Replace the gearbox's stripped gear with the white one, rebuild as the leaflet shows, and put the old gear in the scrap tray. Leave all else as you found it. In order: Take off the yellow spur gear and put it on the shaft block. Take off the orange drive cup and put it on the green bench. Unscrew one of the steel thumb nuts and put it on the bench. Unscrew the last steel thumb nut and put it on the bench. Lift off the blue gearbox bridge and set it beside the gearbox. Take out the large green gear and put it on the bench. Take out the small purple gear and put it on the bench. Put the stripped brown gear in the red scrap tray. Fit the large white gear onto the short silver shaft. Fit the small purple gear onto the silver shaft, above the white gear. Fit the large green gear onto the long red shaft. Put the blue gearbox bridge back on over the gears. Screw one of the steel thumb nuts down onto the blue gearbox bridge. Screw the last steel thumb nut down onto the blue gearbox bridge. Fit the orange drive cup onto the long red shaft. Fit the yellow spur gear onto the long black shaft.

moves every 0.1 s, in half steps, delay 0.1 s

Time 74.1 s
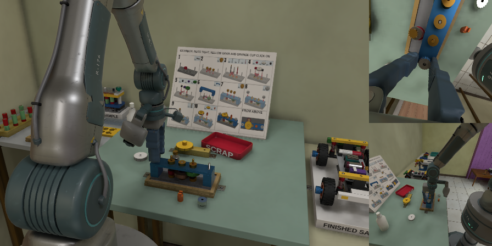C524 R481627468500600500475500403028e465489408

R471498494
R451498505
R462498511
R491498511
R527498501
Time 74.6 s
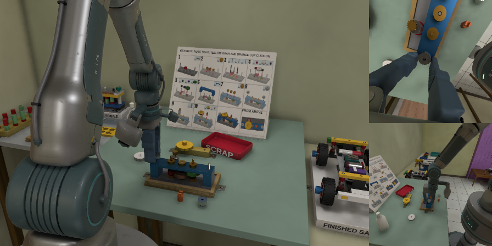C524 R474627469501600500476500403028e462489409

R546498489
R532498483
R504498483
R471496494
R453496506
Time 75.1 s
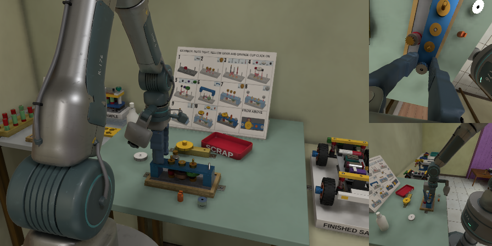C524 R480626466500600500475500403029e464488407

R462498511
R488500510500502500500
R512498505501512502500
R521498497501520502500
R515498493500516500500
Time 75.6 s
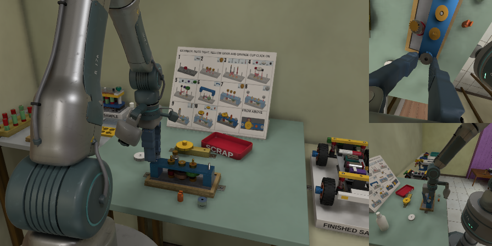C524 R476626469500600500470500405028e463489408

hold
hold
R497498497
R499496496500500500494
hold
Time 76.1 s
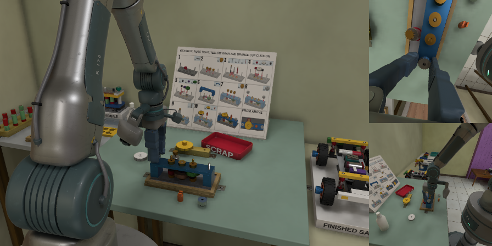C524 R478627468500600500465500406028e463489408

hold
hold
hold
hold
R499498498500490500497
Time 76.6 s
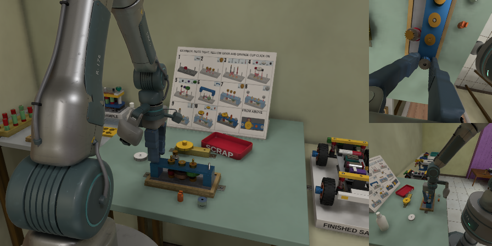C524 R478626468500600500465500406025e463489408

R500498497500476500500
R502496496500464500500
R502494496500462500500
R502494496500470500500
R500496497
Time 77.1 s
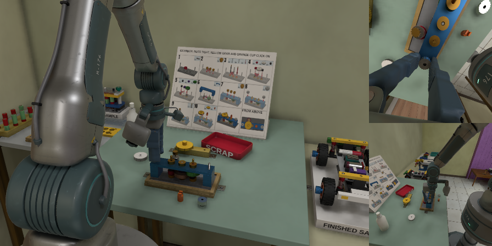C524 R478626468500600500490500400025e463489408

R499498498500496500500
hold
hold
R497480497
R498462494
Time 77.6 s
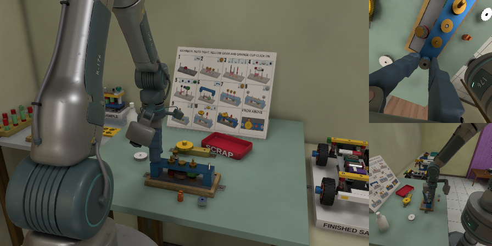C524 R478626468500600500494500400025e463488407

R494450487502504499500
R491450474500510500500
R480462446500520500500
R473480423500528500500
R472506421500528500500
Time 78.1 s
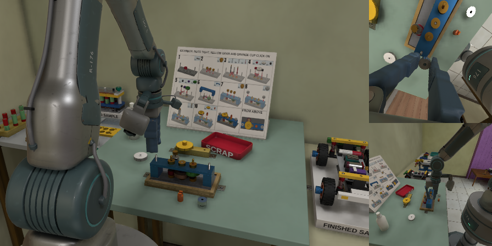C524 R476615460500600500483500401025e459482393

R476532439500522500500
R485562468498512501500
R495582488
R500592497
R500590497
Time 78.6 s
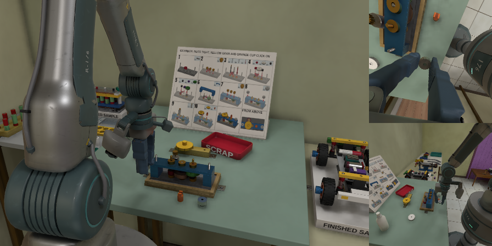C524 R472630450500600500470500405025e461486402

R499570496
R499546496
R499524496
R497512497
R499504498
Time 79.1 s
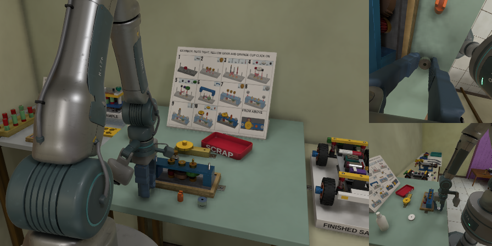C524 R472645449500600500470500405025e464492414

hold
hold
R499498498
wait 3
R499498498500500500506
hold
hold
